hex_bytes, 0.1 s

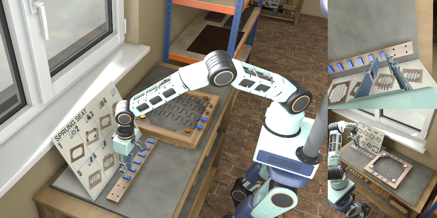R -96 985 900, 0 100 0, -39 0 -92, 29. Base. Camera 1070, 3 60 80, 100 -5 0

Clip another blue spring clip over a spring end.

800800800800800800CA2800800800
